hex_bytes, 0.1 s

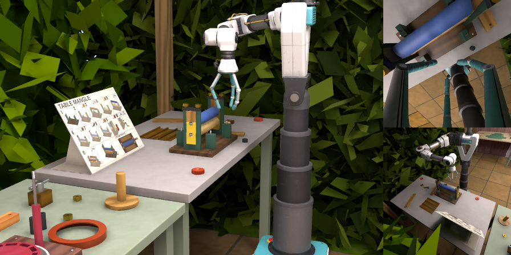R 150 445 2219, 0 100 0, 100 0 10, 60, tips 0 -37 200, 32 18 200, -32 18 199. Base. Camera 634, 0 24 97, 100 1 0

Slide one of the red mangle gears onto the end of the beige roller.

6ED79086C800800800A76800800800800800800800800800800800800
